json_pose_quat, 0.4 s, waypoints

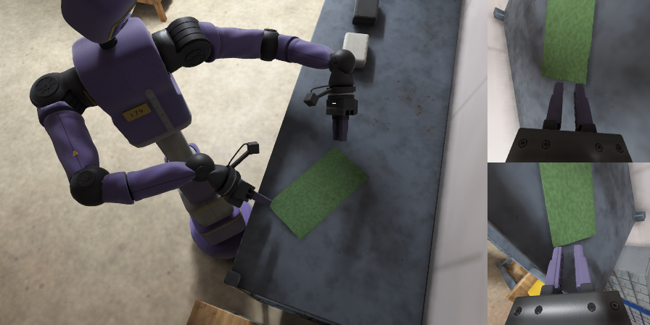R 407 166 1439, 53 56 -64, 68 17 71, 14. L 345 416 1440, 71 -37 -60, -69 -17 -71, 14. Camera 644 88 2189, -42 10 -90, 43 90 -11
{"right": {"position": [0.407, 0.166, 1.439], "rotation": [0.077, 0.489, 0.761, 0.420], "gripper": 0.014}, "left": {"position": [0.345, 0.416, 1.440], "rotation": [0.133, -0.635, 0.631, -0.426], "gripper": 0.014}}

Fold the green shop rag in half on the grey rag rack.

{"right": {"position": [0.399, 0.110, 1.466], "rotation": [0.073, 0.491, 0.761, 0.418], "gripper": 0.043}, "left": {"position": [0.349, 0.408, 1.465], "rotation": [0.111, -0.716, 0.558, -0.404], "gripper": 0.029}}
